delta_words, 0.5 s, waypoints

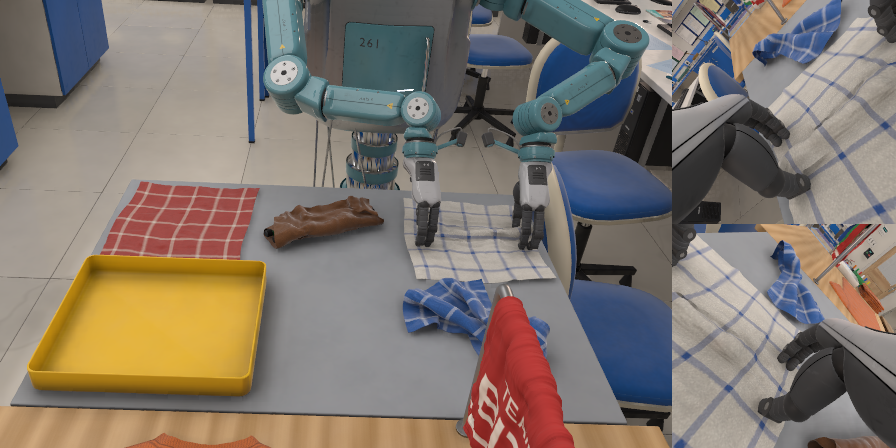R 198 667 973, 0 100 -1, -1 -1 -100, 52, tips 15 14 124, 21 80 126, 4 80 125. L 387 666 974, 0 100 -1, 1 1 100, 53, tips 15 -13 124, 21 -81 125, 4 -80 125. Base. Camera 685, 3 56 83, 100 -5 0

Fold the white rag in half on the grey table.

R down 6 away 1 close 1t501501500i500499499m500499500 L down 6 close 2t500498500i500501500m500500500 B500500500
